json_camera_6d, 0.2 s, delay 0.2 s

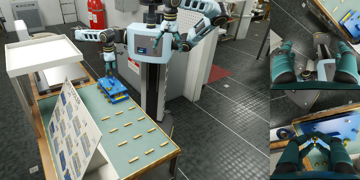R -155 -119 1201, 0 83 56, 32 53 -79, 0, tips 19 -8 130, 19 7 131, -19 7 131, -19 -8 131. L 167 -219 971, 2 82 57, -94 -18 28, 112, tips 19 66 131, 19 -66 131, -19 -66 131, -19 66 131. Base. Camera 710, -2 -83 -56
{"right": {"position": [-0.155, -0.119, 1.201], "rotation": [0.947, -0.180, 0.265, 0.320, 0.527, -0.787], "gripper": 0.000, "thumb": [0.019, -0.008, 0.130], "index": [0.019, 0.007, 0.131], "middle": [-0.019, 0.007, 0.131], "ring": [-0.019, -0.008, 0.131]}, "left": {"position": [0.167, -0.219, 0.971], "rotation": [-0.332, 0.539, -0.775, -0.943, -0.175, 0.282], "gripper": 0.112, "thumb": [0.019, 0.066, 0.131], "index": [0.019, -0.066, 0.131], "middle": [-0.019, -0.066, 0.131], "ring": [-0.019, 0.066, 0.131]}, "base": [0.000, 0.000, 0.000]}

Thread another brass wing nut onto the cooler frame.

{"right": {"position": [-0.137, -0.118, 1.211], "rotation": [0.946, -0.194, 0.258, 0.323, 0.528, -0.785], "gripper": 0.000, "thumb": [0.019, 0.002, 0.126], "index": [0.019, -0.009, 0.123], "middle": [-0.019, -0.009, 0.122], "ring": [-0.019, 0.008, 0.123]}, "left": {"position": [0.167, -0.220, 0.972], "rotation": [-0.332, 0.538, -0.775, -0.943, -0.175, 0.283], "gripper": 0.112, "thumb": [0.019, 0.066, 0.131], "index": [0.019, -0.066, 0.131], "middle": [-0.019, -0.066, 0.131], "ring": [-0.019, 0.066, 0.131]}, "base": [0.000, 0.000, 0.000]}
